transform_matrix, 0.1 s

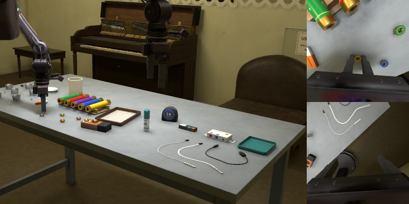R 549 -347 311, 0 0 -100, 0 -100 0, 110. L 208 354 16, 0 0 -100, 0 -100 0, 20. Camera 204 -1439 578, 28 91 -29, 96 -29 3
right matrix: 1.000 0.000 -0.003 0.549 0.000 -1.000 0.000 -0.347 -0.003 0.000 -1.000 0.311; gripper: 0.110
left matrix: 1.000 0.002 0.002 0.208 0.002 -1.000 -0.005 0.354 0.002 0.005 -1.000 0.016; gripper: 0.020

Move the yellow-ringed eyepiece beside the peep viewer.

right matrix: 1.000 0.005 -0.004 0.542 0.005 -1.000 -0.001 -0.338 -0.004 0.001 -1.000 0.303; gripper: 0.070
left matrix: 1.000 0.002 0.002 0.208 0.002 -1.000 -0.005 0.353 0.002 0.005 -1.000 0.028; gripper: 0.000
